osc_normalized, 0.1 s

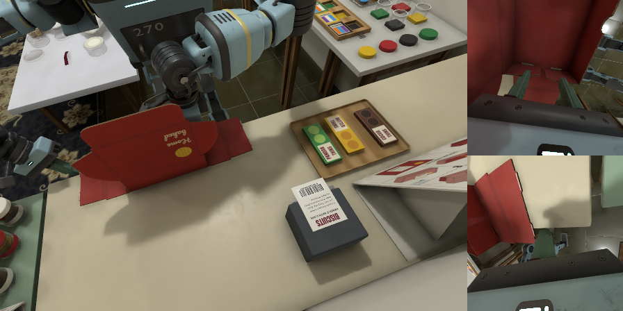R 434 -375 -5, 13 48 -87, 0 -88 -48, 0. L 488 -15 73, -5 -1 -100, -100 5 5, 57. Base. Camera 913 -13 568, -53 11 -84, 33 94 -8

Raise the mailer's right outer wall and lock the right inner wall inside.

[-0.002, 0.020, 0.074, 0.048, -0.053, -0.033, 0.99, 0.000, 0.000, 0.000, 0.000, 0.000, 0.000, -0.09, 0.000, 0.000, 0.000]
